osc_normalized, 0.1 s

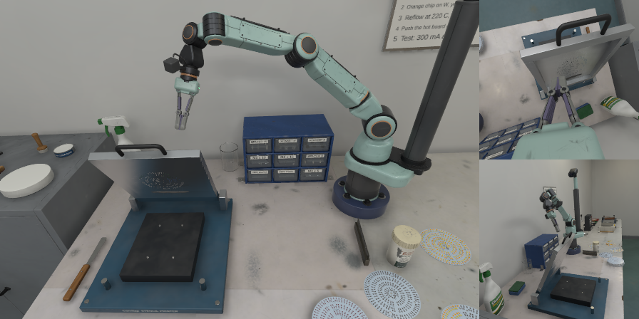R 433 -293 1118, 47 13 -87, 65 -72 24, 0. Camera 711 242 1400, -54 -63 -56, -73 68 -6

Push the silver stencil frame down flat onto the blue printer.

[0.009, -0.003, -0.002, 0.001, -0.001, 0.010, 1.00]
